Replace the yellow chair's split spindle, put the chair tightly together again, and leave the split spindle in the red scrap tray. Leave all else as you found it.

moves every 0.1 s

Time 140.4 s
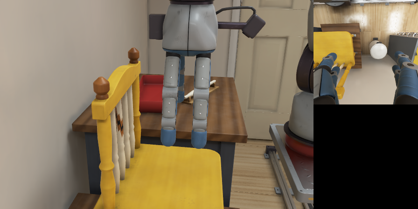C521 R512545356500600500486500401126t518426647i518574647m482574647r482426647e579452417

hold
B500495500
B500482500
B500465500
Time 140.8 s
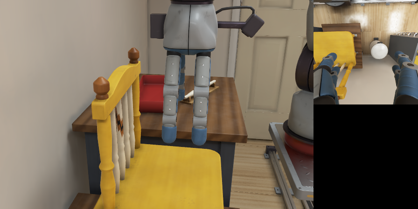C521 R512545359500600500486500401126t518426647i518574647m482574647r482426647e580452419

B500453500
B500450500
B500456500
B500470500
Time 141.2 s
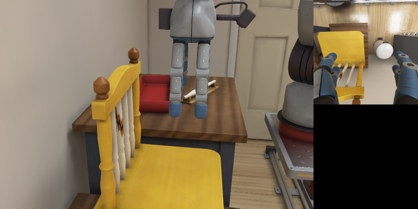C521 R515545380500600500486500401126t518426647i518574647m482574647r482426647e582452438

B500487500
hold
hold
hold
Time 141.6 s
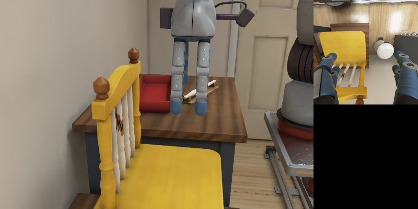C521 R515545381500600500486500401126t518426647i518574647m482574647r482426647e583452441

hold
hold
R495496502500502500500t500502500i500498500m500498500r500502500
R489491503500505500500t500505500i500495500m500495500r500505500
R479484507500509500500t500508500i500492500m500492500r500508500
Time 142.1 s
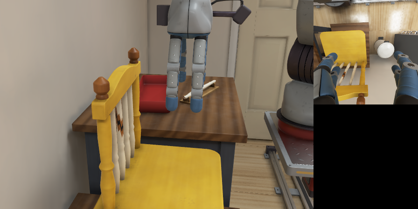C521 R513543382500600500483500402126t518429647i518571647m482571647r482429647e582452441

R470478509500513500500t500510500i500490500m500490500r500510500
R462477512500516500500t500510500i500490500m500490500r500510500
R458480513500517500500t500508500i500490500m500490500r500510500
R455488515500517500500t500506500i500490500m500490500r500510500
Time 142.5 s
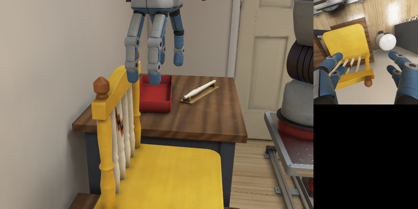C521 R498534386500600500462500407101t518441647i518558647m482558647r482442647e575455441

R453494515500517500500t500505500i500489500m500489500r500511500
R454499514500517500500t500506500i500489500m500489500r500511500
R458501513500515500500t500507500i500489500m500489500r500511500
R468501510500511501500t500508500i500489500m500489500r500511500
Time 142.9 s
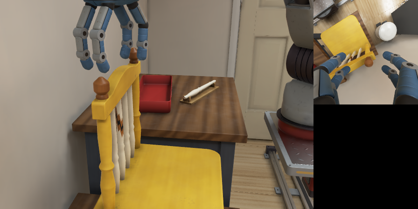C521 R480533392501600500442500419080t518449647i518545647m482545647r482455647e562461439

R480501507500507501500t500508500i500489500m500489500r500511500
R491500503t500508500i500489500m500489500r500511500
R497501501500501500500t500508500i500489500m500489500r500511500
Rt500508500i500493500m500493500r500507500
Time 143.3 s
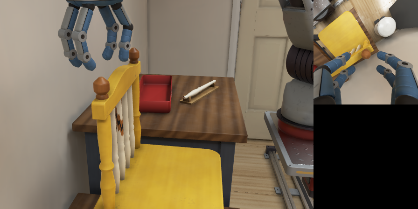C521 R474533394500600500437500423057t518459647i518532647m482532647r482468647e558463438

Rt500509500i500494500m500494500r500506500
Rt500510500i500495500m500495500r500505500
Ri500498499m500498499r500502499
Rt500510497i500483495m500483495r500517495
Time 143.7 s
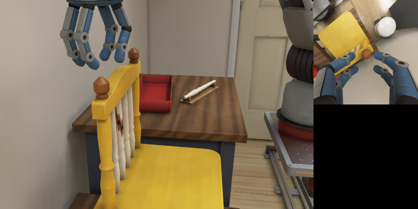C521 R474533394500600500437500423039t518470647i518526647m482526647r482474647e558463438

R500501500500501500500t500502500i500497500m500497500r500503500
R500504500500502500500t500503500i500500501m500500501r500500501
R500508500500505500500i500501501m500501501r500499501
R500514500500509500500t500508498i500490497m500490497r500510497
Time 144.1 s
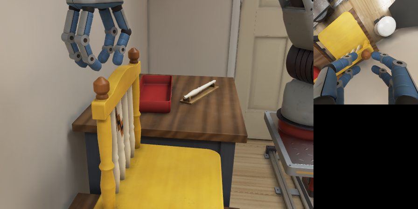C521 R474534394500600500435500424030t518475646i518521646m482521646r482479646e558463438

R500520500501513500500t500502500i500501500m500501500r500499500
R499523499501514500500
R500522499500514500500r500493502
R500516500500511500500
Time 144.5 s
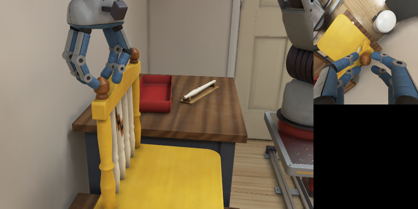C521 R474544394500600500421500439027t518478646i518521646m482521646r482479646e557464437

R500510500500511500500t500501500i500499500m500499500r500501500
R499504500500526500500t500502499i500497499m500497499r500504499
R500501500500542500500t500507498i500489497m500489497r500512497
R500500500500551500500t500500501i500499500m500499500r500501500
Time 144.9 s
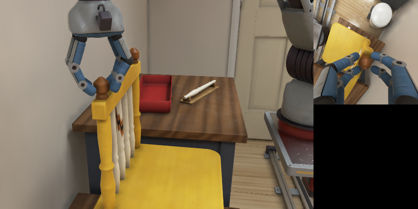C521 R474546394500600500404500471021t518480645i518518645m482518645r482482646e557465437

R500500500500553500500t500505499i500493498m500493498r500507498
R500500500500553500500t500498501i500505502m500505502r500494502
R500500500500553500500
R500500500500553500500
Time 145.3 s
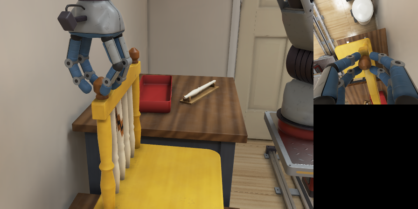C521 R474546394500600500406500535019t518482646i518516645m482516645r482483646e557465437

R500500500500553500500t500501501i500499501m500499501r500502501
R500500500500553500500t500504500i500496500m500496500r500505500
R501500500501553500500t500505500i500495500m500495500r500506500
R500500500501553500500t500505500i500495500m500495500r500506500
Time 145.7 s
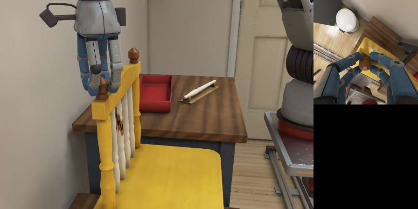C521 R474546394500600500465500594016t518484646i518516647m482516647r482484647e557465437

R500500500500553500500t500505500i500495500m500495500r500506500
R500500500500553500500t500505500i500495500m500495500r500501499
R500500500500553500500t500505500i500495500m500499500r500500499
R499500500500552500500t500505500i500495500
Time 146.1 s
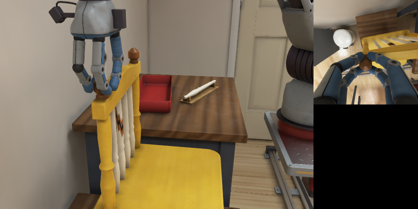C521 R475546394500600500539500592005t518490647i518510647m482513647r482487647e557464437

R499500500500548500500t500499500i500495500
R500500500500529500500t500501500i500499500m500497499r500501500
R500500500500505500500t500507497i500491495m500487495r500510496
R500500500500476500500t500513494i500484491m500478491r500519492
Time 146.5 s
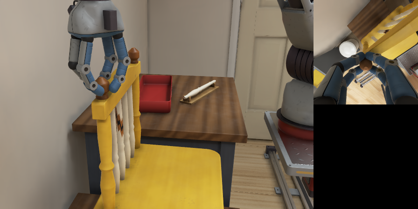C521 R474546394500600500573500569000t518492646i518506646m482513647r482487646e557464437

R500500500500454500500t500513494i500483491m500478490r500520491
R500500500500443500500t500512494i500482491m500479490r500519491
R499499500500441500500t499514493i500479489m500478488r500521490
R499499500500441500500m500479489
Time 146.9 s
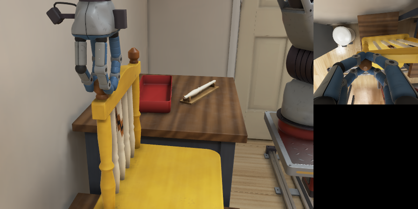C521 R475546394500600500510500599000t519494645i518506646m482508646r482491645e557465437

R499499500500441501500
R499499500499440500500
R499499500499440500500
R499499500500441500500
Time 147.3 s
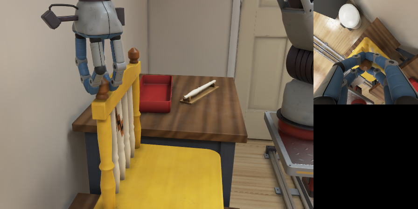C521 R475546394500600500433500574000t519494646i518506646m482507645r482491645e557464437

R499499500500441500500
R500499500500441500500
R500500500500441500500
R500500501500442500500
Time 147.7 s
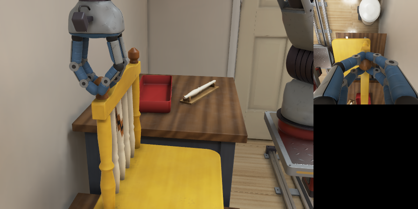C521 R475546393500600500400500500000t519494646i518506646m482507645r482491645e557465437

R499500501500442500500
R499500501500442500500
R500500501500441500500
R500500501500441500500
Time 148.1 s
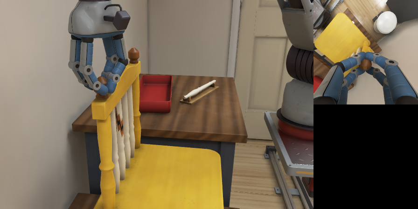C521 R475546393500600500433500426000t519495645i518506646m482506645r482491645e557465437

R499500501500441500500
R499500501500442500500
R499500501500442501500
R499500502500442501500
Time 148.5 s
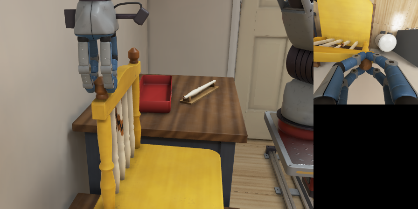C521 R475546393500600500509500400000t519495645i518506646m482506645r482492645e557464437

R498500501500441500500
R498500501500441500500
R498500501500442501500
R498500501500442501500
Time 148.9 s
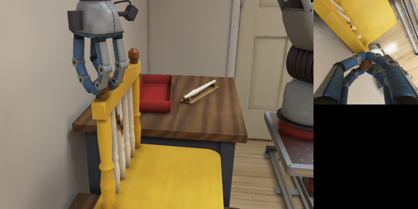C521 R475546393500600500573500432000t519495645i518506646m482506645r482492645e557464437

R498500501500441500500
R498500501500441500500
R498500501499447501500
R498500501499468501500t499505496i500488493m500489494r500510494
